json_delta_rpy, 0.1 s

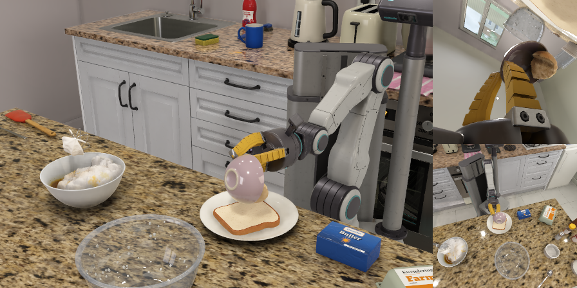R 353 -223 128, 79 -60 12, 50 53 -68, 9. Camera 1307 -122 601, -90 -14 -41, -14 99 -2

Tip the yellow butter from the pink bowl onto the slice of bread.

{"arm": {"position": {"x": -0.2, "y": -1.3, "z": -2.5}, "rotation": {"roll": 3.2, "pitch": -1.8, "yaw": 0.1}, "grip": 0.03}}
